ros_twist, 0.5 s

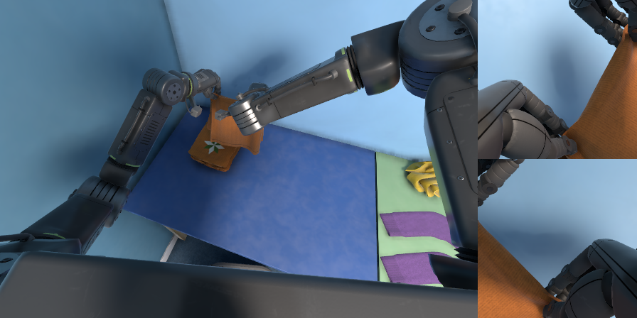R 588 -3 1083, 42 -13 -90, 90 -9 43, 2, tips 9 29 104, 18 43 106, 2 44 107, -11 40 103, -23 40 92. L 625 125 1082, 42 -13 -90, -69 60 -41, 0, tips 16 -31 105, 18 -44 106, 4 -42 106, -11 -38 102, -23 -40 92. Base. Head 5 57. Camera 125 16 1496, 54 4 -84, 8 -100 1

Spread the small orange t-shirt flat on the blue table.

right_twist: {linear: {x: 0.002, y: 0.002, z: -0.001}, angular: {x: 0.00, y: 0.00, z: 0.00}}
right_gripper: {position: 0.000}
right_thumb: {thumb_x: 0.000, thumb_y: 0.000, thumb_z: 0.000}
right_index: {index_x: 0.000, index_y: 0.000, index_z: 0.000}
right_middle: {middle_x: 0.000, middle_y: 0.000, middle_z: 0.000}
right_ring: {ring_x: 0.000, ring_y: 0.000, ring_z: 0.000}
right_little: {little_x: 0.000, little_y: 0.000, little_z: 0.000}
left_twist: {linear: {x: 0.002, y: 0.001, z: -0.001}, angular: {x: 0.00, y: 0.00, z: 0.00}}
left_gripper: {position: 0.000}
left_thumb: {thumb_x: 0.000, thumb_y: 0.000, thumb_z: 0.000}
left_index: {index_x: 0.000, index_y: 0.000, index_z: 0.000}
left_middle: {middle_x: 0.000, middle_y: 0.000, middle_z: 0.000}
left_ring: {ring_x: 0.000, ring_y: 0.000, ring_z: 0.000}
left_little: {little_x: 0.000, little_y: 0.000, little_z: 0.000}
cmd_vel: {linear: {x: -0.001, y: -0.003}, angular: {z: -0.003}}
head: {pan: 0.00, tilt: 0.00}
